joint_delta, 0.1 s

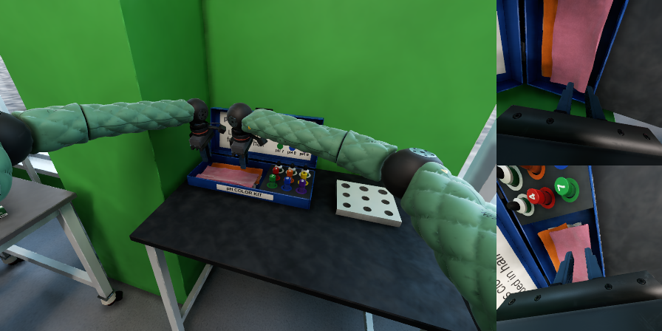R joints 86 12 -83 73 -108 90 -17, 944 84 937, 20 -5 -98, -95 24 -21, 22. L joints 98 37 -104 78 92 -72 -63, 985 243 939, 21 -5 -98, -95 24 -21, 22. Torso joints 602. Base. Camera 158 10 1385, 86 6 -50, 8 -100 0

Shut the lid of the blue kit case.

R505526508536518520507538 L512498507507495494510522 T502 B500500500
